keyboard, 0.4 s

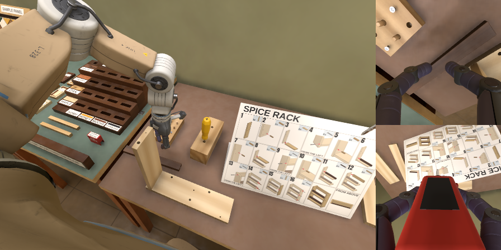R 349 175 213, 12 97 22, -80 -3 60, 34, tips 0 -26 145, 0 25 146. L -101 551 407, -12 99 4, 47 9 -88, 17, tips 0 17 146, 0 -16 147. Base. Camera 643, 0 74 67, 100 0 0

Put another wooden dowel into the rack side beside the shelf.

R> d2 s2 x15 L> d1 r1 s1 B 11 47 -3.1
